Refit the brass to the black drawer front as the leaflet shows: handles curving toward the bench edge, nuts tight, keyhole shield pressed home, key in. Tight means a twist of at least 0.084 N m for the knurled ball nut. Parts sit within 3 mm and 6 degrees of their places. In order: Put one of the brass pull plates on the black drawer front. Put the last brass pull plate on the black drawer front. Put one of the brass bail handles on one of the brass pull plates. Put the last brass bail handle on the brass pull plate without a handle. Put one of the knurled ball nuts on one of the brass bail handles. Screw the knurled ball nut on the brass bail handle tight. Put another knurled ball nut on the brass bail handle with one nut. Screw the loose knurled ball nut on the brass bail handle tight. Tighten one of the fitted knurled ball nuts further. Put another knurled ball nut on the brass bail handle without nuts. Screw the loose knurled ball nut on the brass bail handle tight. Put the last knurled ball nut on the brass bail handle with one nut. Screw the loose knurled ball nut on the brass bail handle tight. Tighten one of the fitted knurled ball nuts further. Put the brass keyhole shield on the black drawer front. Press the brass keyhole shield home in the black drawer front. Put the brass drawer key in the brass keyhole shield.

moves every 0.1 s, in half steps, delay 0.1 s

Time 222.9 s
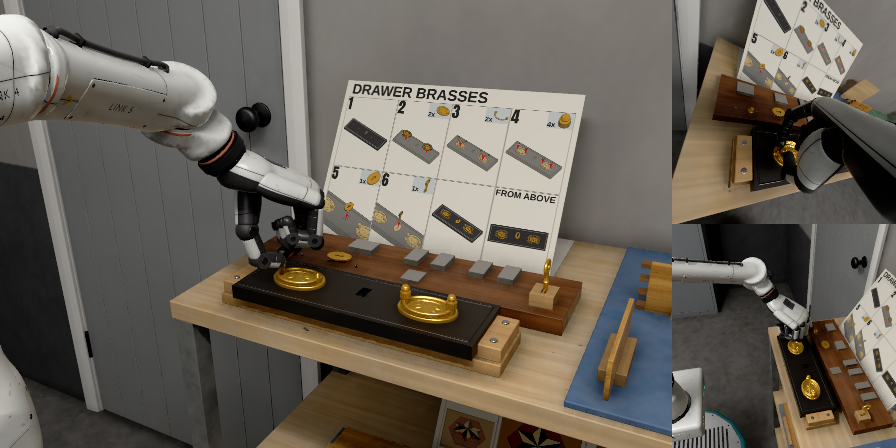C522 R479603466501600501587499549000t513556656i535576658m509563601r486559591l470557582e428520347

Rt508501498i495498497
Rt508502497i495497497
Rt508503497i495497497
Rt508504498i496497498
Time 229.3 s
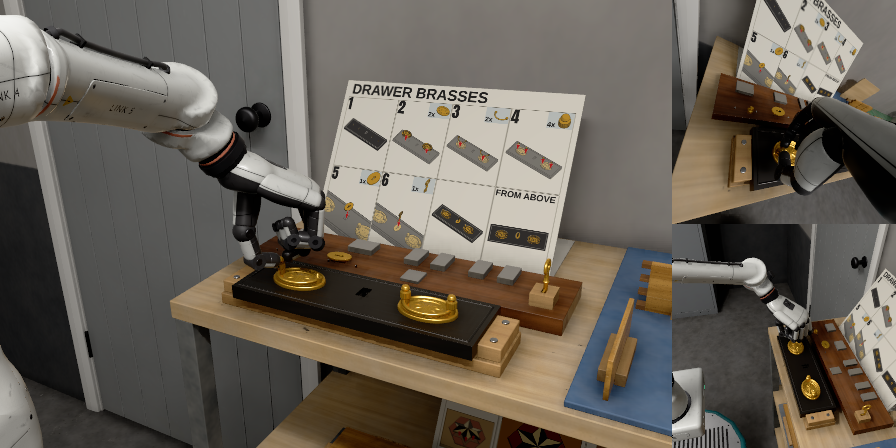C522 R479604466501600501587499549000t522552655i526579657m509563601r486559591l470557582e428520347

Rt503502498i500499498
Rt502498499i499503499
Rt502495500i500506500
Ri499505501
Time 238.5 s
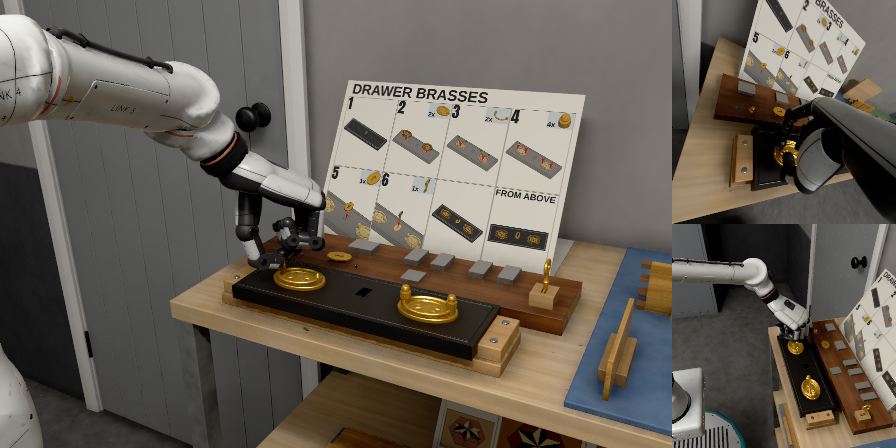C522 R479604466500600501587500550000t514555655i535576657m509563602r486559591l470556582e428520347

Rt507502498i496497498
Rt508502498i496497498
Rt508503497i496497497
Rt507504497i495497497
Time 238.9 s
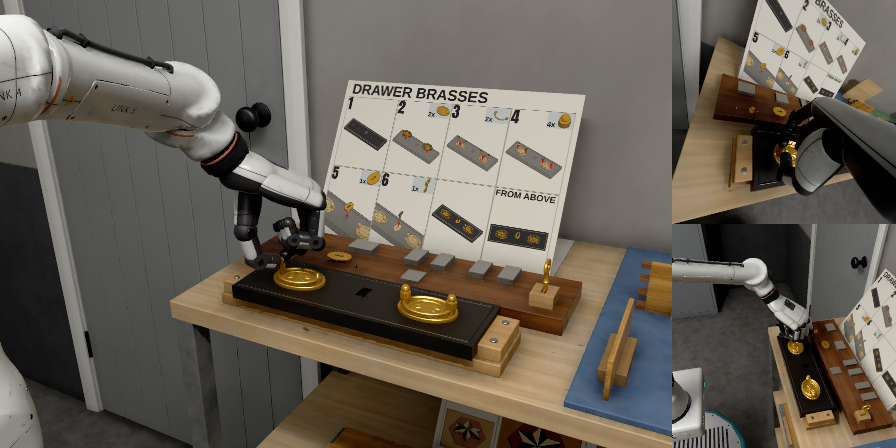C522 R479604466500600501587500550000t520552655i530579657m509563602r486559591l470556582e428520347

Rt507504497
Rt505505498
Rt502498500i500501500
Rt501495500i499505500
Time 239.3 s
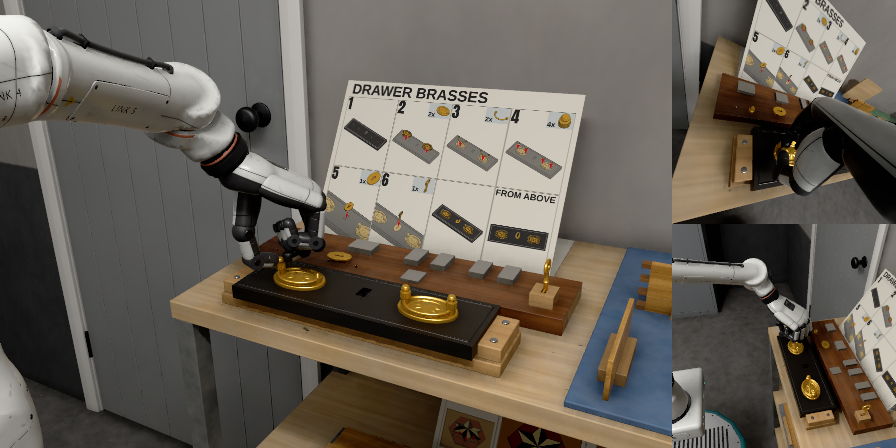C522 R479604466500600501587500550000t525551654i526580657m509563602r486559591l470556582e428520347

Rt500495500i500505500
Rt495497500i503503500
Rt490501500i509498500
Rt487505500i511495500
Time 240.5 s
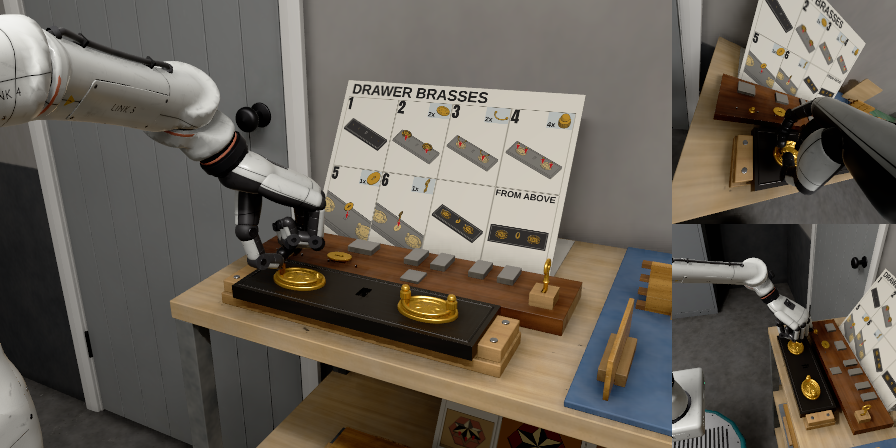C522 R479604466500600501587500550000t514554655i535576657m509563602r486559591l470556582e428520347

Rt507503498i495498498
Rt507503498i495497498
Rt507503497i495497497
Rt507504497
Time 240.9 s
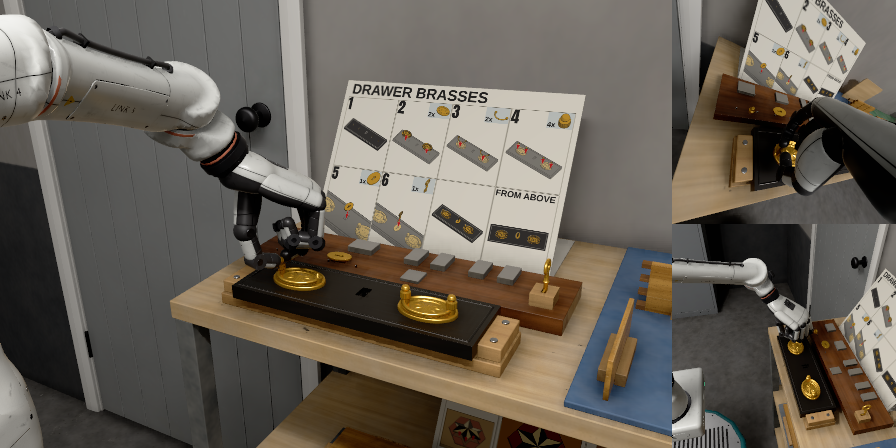C522 R479604466500600501587500550000t521552655i528579657m509563602r486559591l470556582e428520347

Rt506504498i499496498
Rt503499500i500501500
Rt502496500i499504500
Rt501495500i499505500
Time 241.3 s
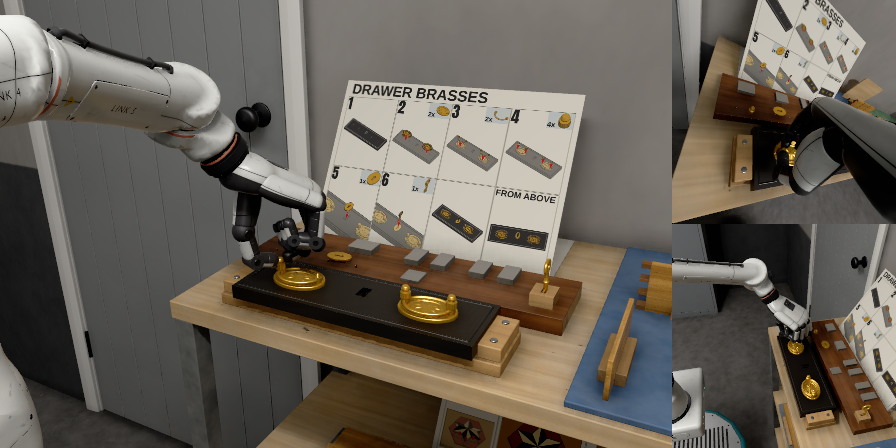C522 R479604466500600501587500550000t525550655i526581656m509563602r486559591l470556582e428520347

Rt497496500i501503500
Rt492500500i507500500
Rt488504500i511496500
Rt488506500i510494500
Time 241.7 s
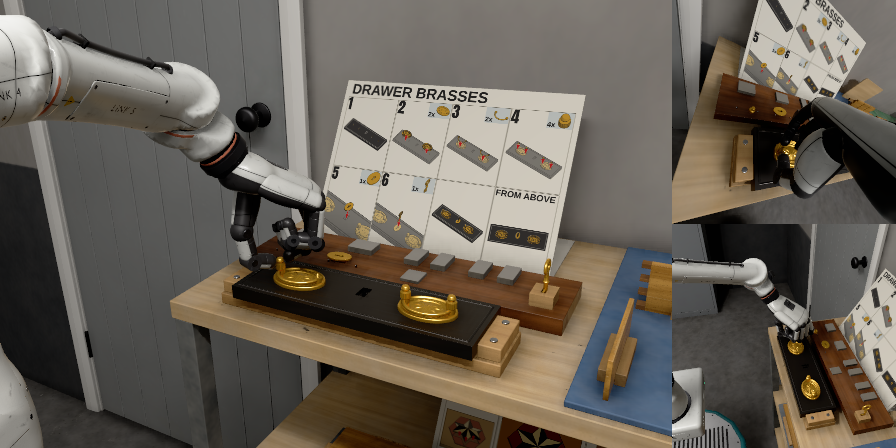C522 R479604466500600501587500550003t517548655i533582657m509563602r486559591l470556582e428520347

Rt494506499i505494499
Rt500506499i499495499
Rt505506499i496494498
Rt506506499i496494498
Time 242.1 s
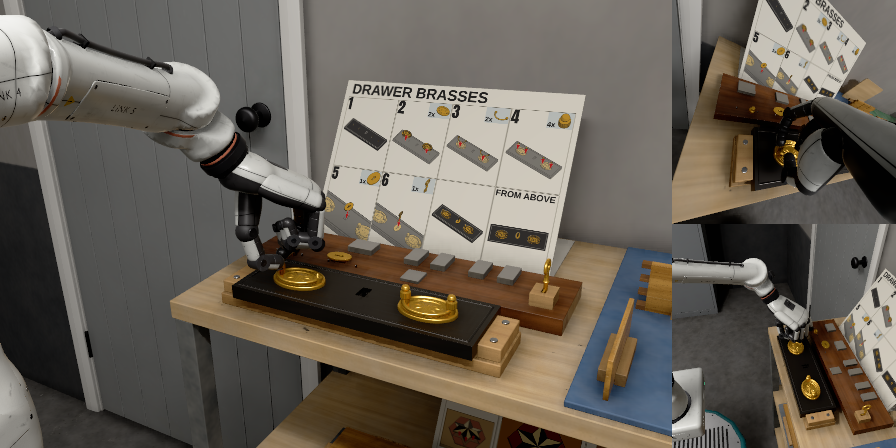C522 R479604466500600501587500550000t513556654i536575656m509563602r486559591l470556582e428520347

Rt505503500i497497499
hold
Rt506502499i496497498
Rt507502498i496497497
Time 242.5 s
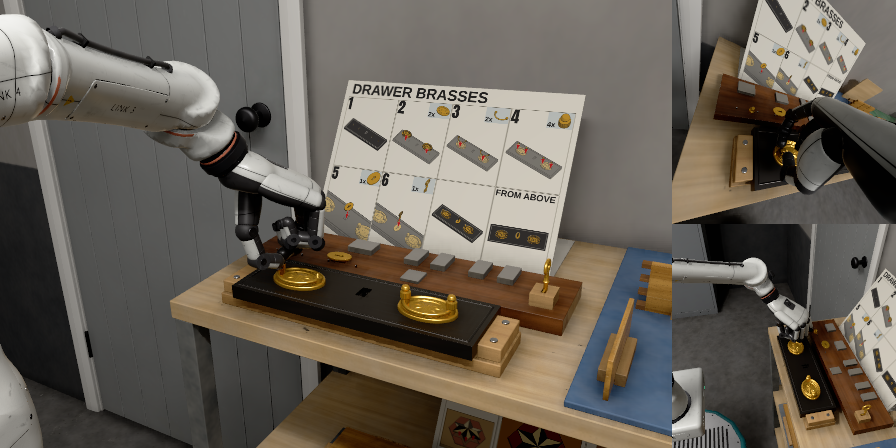C522 R479604466500600501587500550000t514555655i534577657m509563602r486559591l470556582e428520347

Rt508502498i496497497
Rt508503498i496497497
Rt507503498i496497498
Rt506504498i497496498
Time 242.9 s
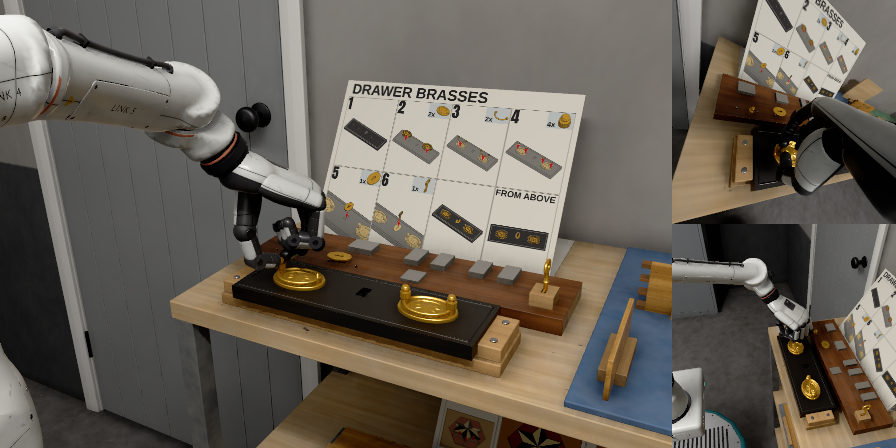C522 R479604466500600501587500550000t520552655i529579657m509563602r486559591l470556582e428520347

Ri498496498
Rt502497499i499502499
Rt501495499i500505499
Rt499495500i502505500
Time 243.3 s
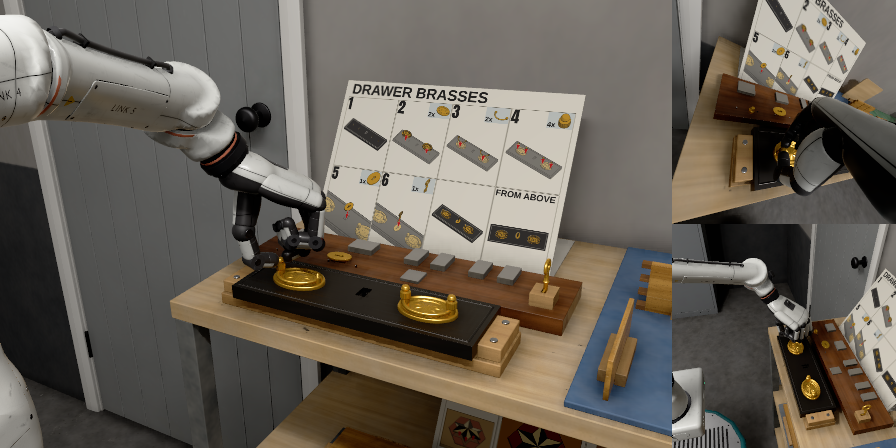C522 R479604466500600501587500550001t523549654i527581656m509563602r486559591l470556582e428520347

Rt495498500i505502500
Rt491502500i509498500
Rt489505500i509495500
Rt493506500i506494500
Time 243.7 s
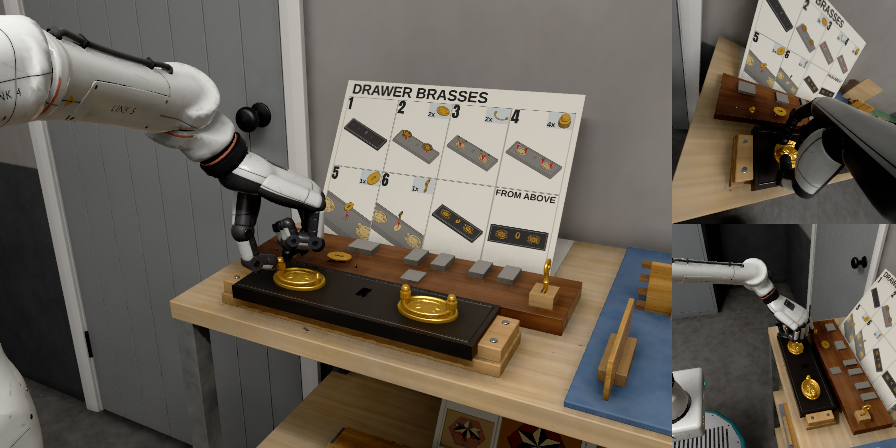C522 R479604466500600501587500550001t514549655i536581656m509563602r486559591l470556582e428520347

Rt499506500i501494500
Rt504506499i497494499
Rt505506499i495494498
Rt505504499
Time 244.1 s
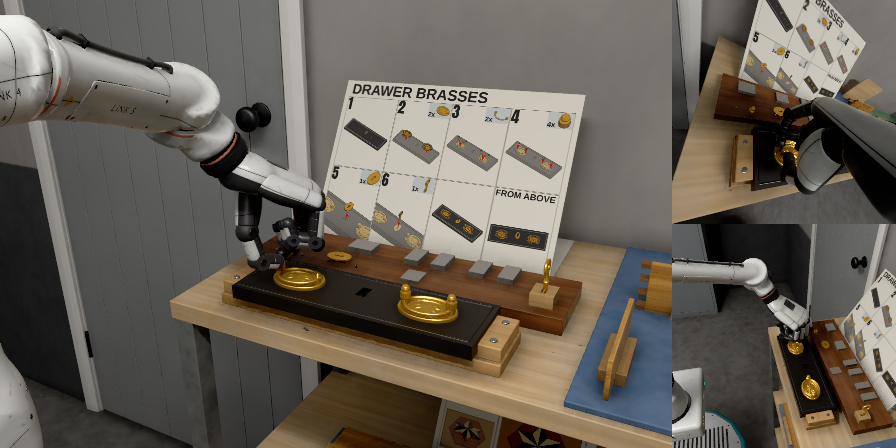C522 R479604466500600501587500550000t513555655i536575656m509563602r486559591l470556582e428520347

Ri497497498
Rt505503499
hold
hold
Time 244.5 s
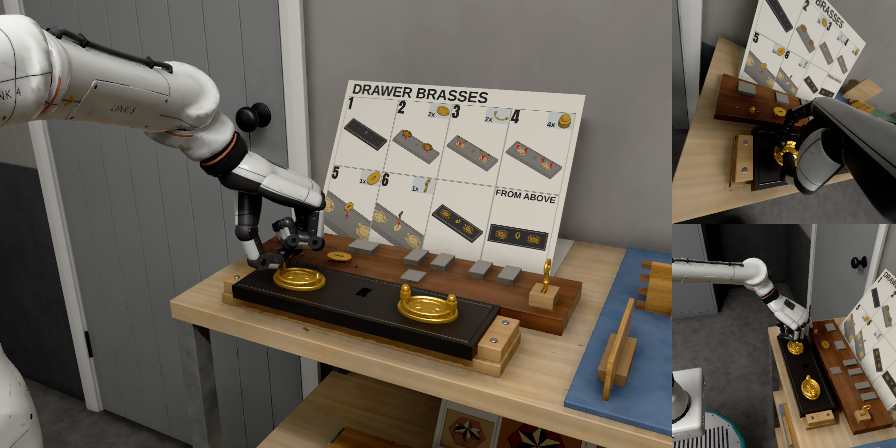C522 R479604466500600501587500550000t514555655i535576657m509563602r486559591l470556582e428520347

hold
Rt505503498
Ri497496497
hold
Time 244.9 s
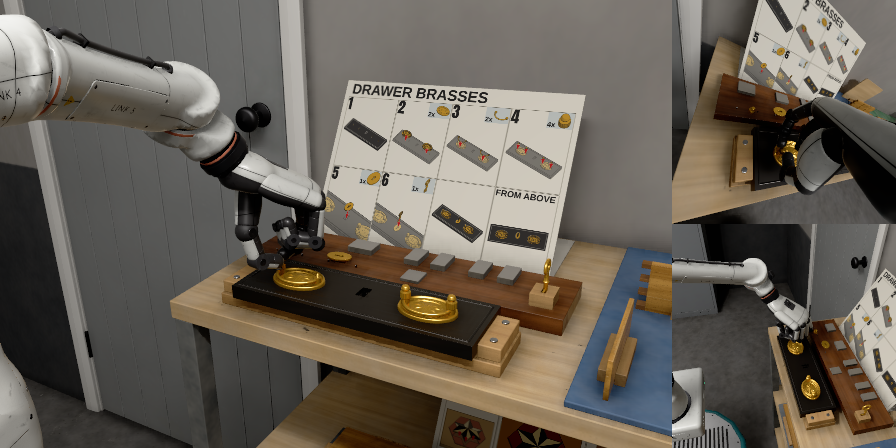C522 R479604466500600501587500550000t515554655i534577657m509563602r486559591l470556582e428520347

Rt501500499i500500499
Rt498497499i503502499
Ri503503500
Rt497498500i503502500
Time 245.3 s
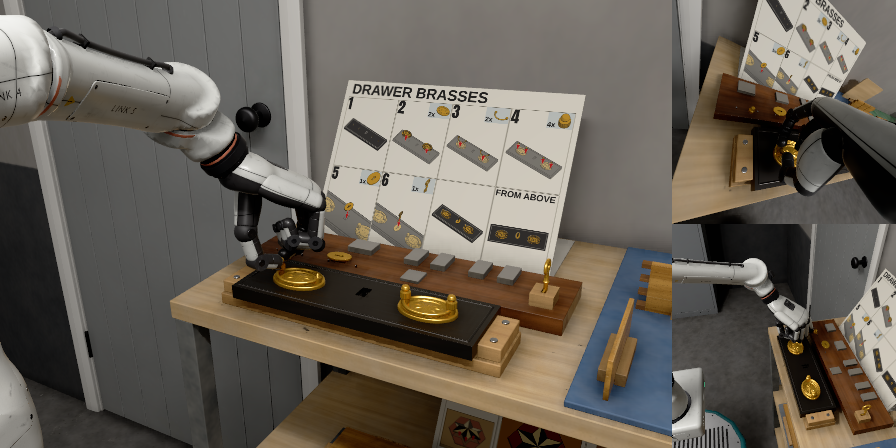C522 R479604466500600501587500550000t514552654i536579656m509563602r486559591l470556582e428520347

Ri502500500
Rt497501501i502499500
Rt498502500i502498500
Rt500503500i500497500
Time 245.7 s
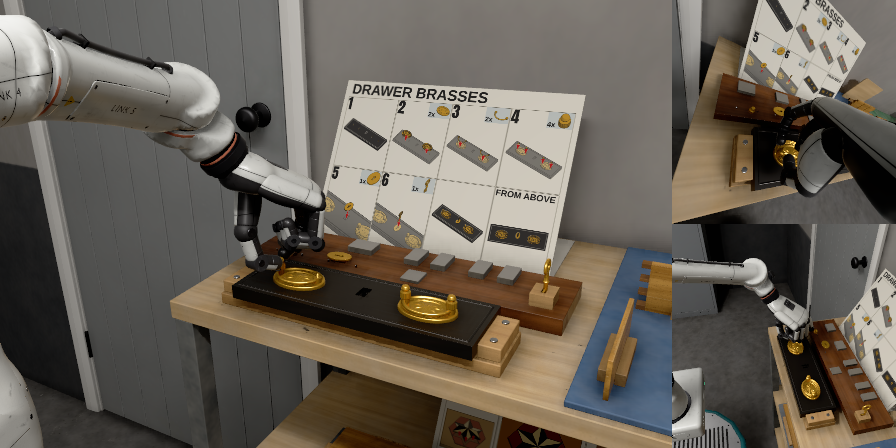C522 R479604466500600501587500550000t510552655i539579656m509563602r486559591l470556582e428520347

Rt504505499i497495499
Rt506506499i495494498
Rt506504499
hold
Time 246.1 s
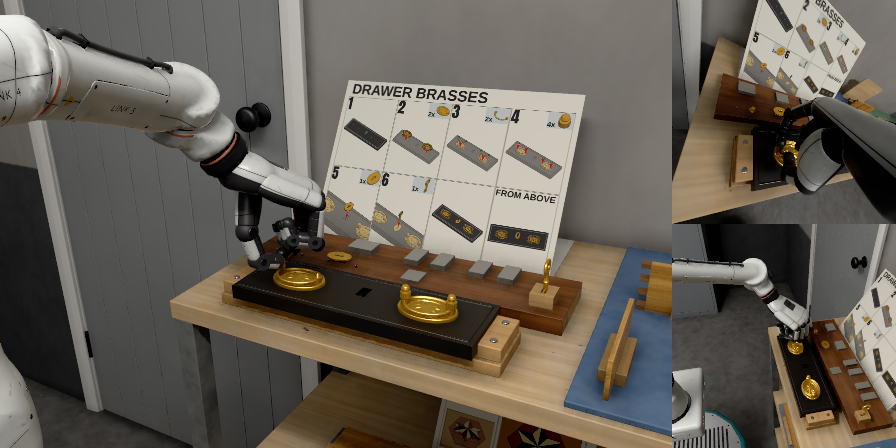C522 R479604466500600501587500550000t513555655i536575657m509563602r486559591l470556582e428520347

hold
hold
hold
Ri497496498
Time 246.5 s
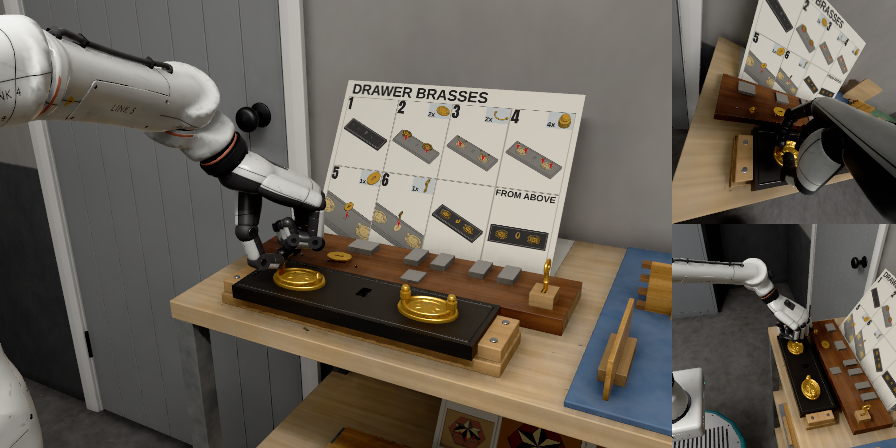C522 R479604466500600501587500550000t513555655i536576657m509563602r486559591l470556582e428520347

hold
hold
R500500497i498496498
Rt504505498i498495497
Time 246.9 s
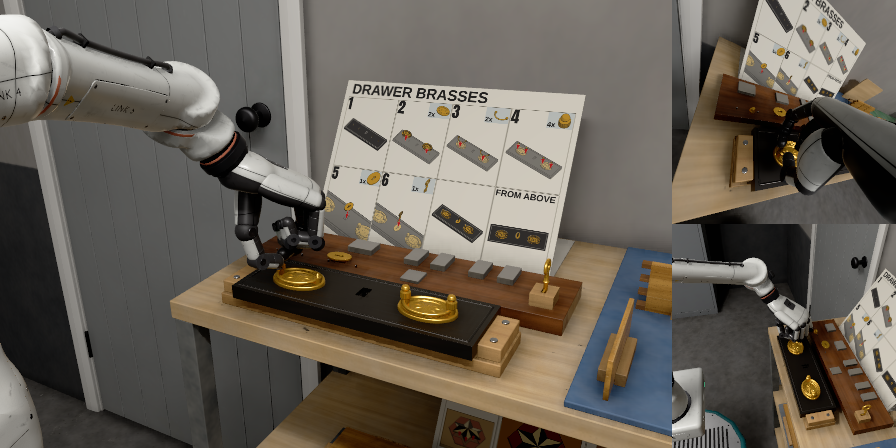C522 R479604466500600501587500550000t513555655i535576657m509563602r486559591l470556582e428520347

Rt502503499i500498498
Rt499499500i503501499
Rt497498499i503502499
Rt499496500i501504500
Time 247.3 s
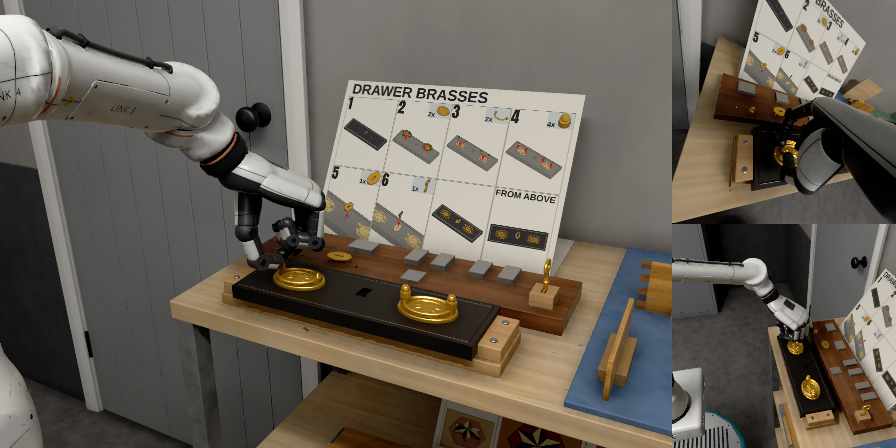C522 R479604466500600501587500550000t512554655i537577656m509563602r486559591l470556582e428520347

Rt504494500i496505500
Rt509494500i491505500
Rt510495500i490504500
Rt499501500i501500500
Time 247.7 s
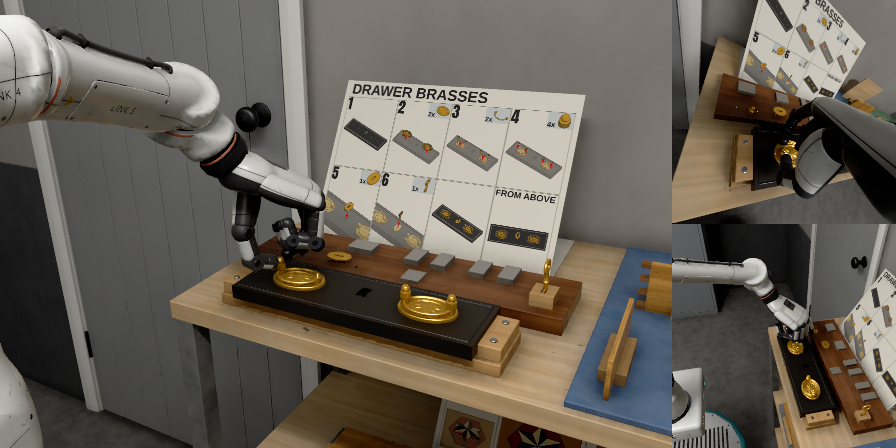C522 R479604466500600501587500550005t520547655i529584656m509563602r486559591l470556582e428520347

Rt502501500i498502500m500499503r500499502l500500501
Rt504500500m499499504r500498503l500500502
Rt506500500r500498503
Rt502498500i497502500m500500501l501499501
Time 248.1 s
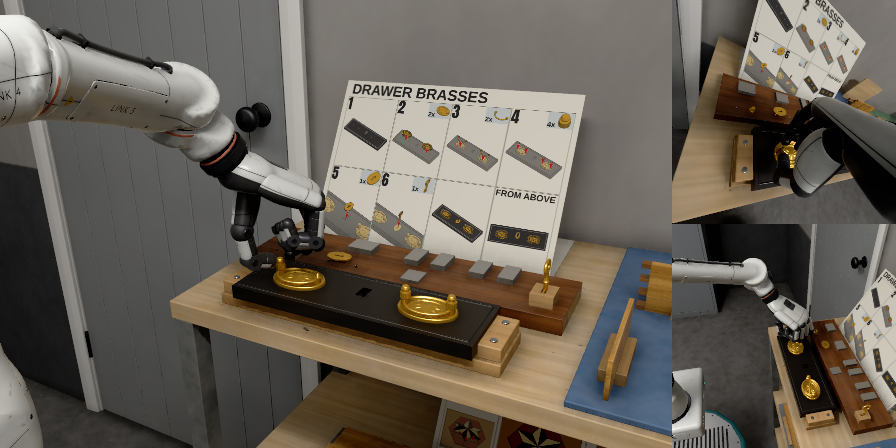C522 R479604466500600501587500550005t524548655i527585656m508562605r486558593l469556584e428520347

Ri499502500l501499501
Rt500499500i499501500
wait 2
R501482501t500499500i499501500
R500468506500498500500
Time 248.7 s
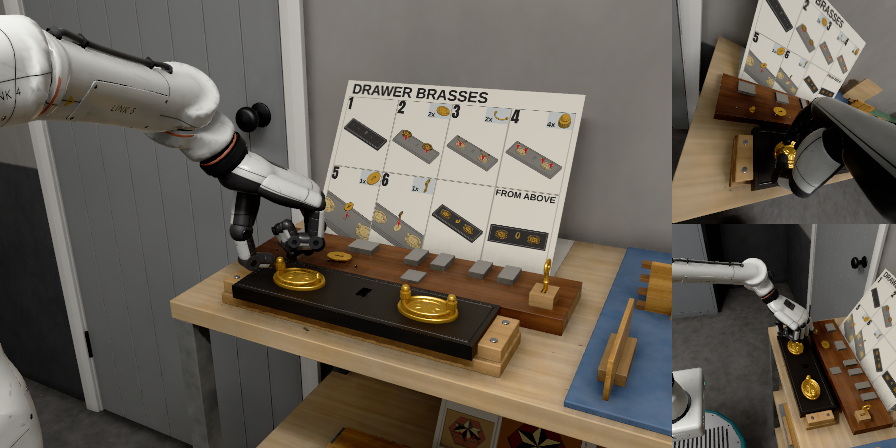C522 R479604466500600500587500550007t524546655i525587656m509562605r486557594l470555585e428520347

R501472516501486499500i500501500
R502486526500474500500
R501496534500466500500
R501498537500464500500
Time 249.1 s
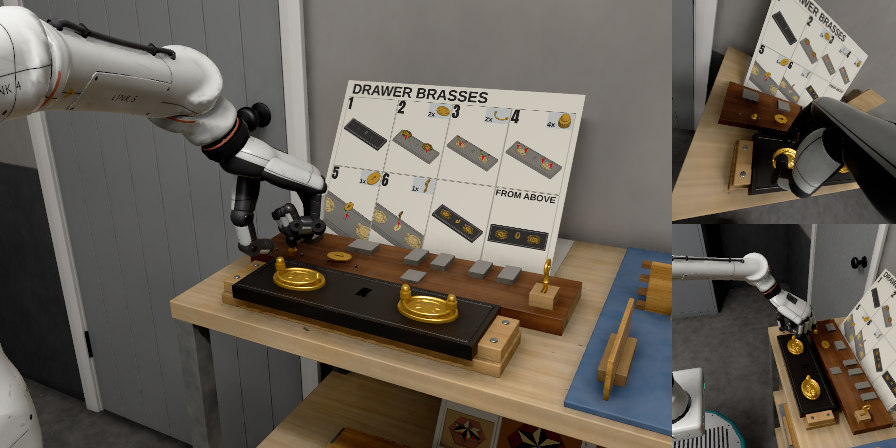C522 R479599471500600500579500561008t524545655i525588656m509562605r486557594l470555585e429520349

R501500537501466501500
R500498538503466500500
R501500537503466500500
R503498538503466500500
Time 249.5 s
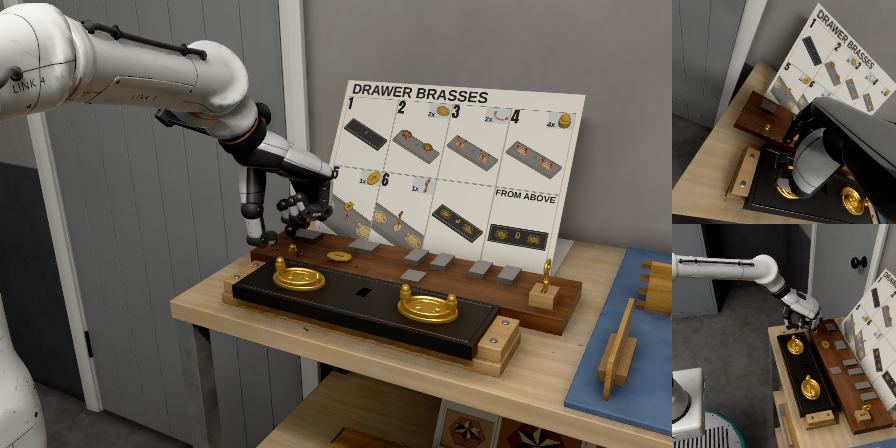C522 R479599479501600499560500580008t524545655i525588656m509562605r486557594l470555585e431520354

R503498538503464500500
R500498538504464502500
R503498538504466502500
R503500538503466500500
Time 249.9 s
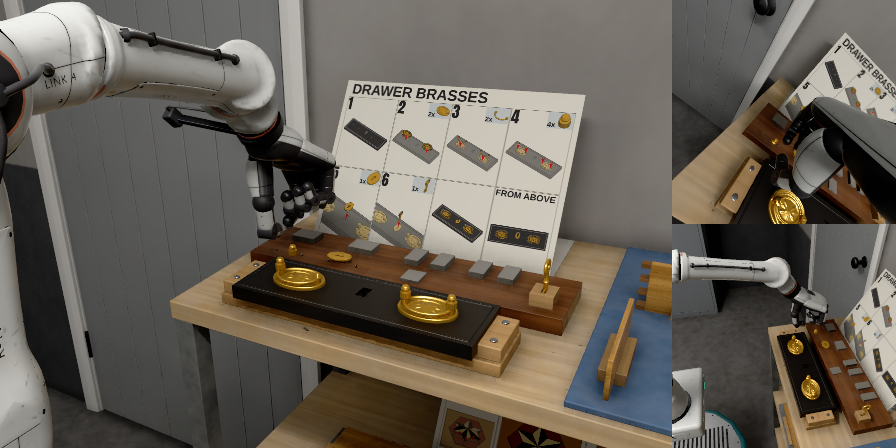C522 R479599488501600500536500593008t524545655i525588656m509562605r486557594l470555585e434521362

R501500540501464501500
R501500537503466503500
R501504534503468503500
R502510528501472501500
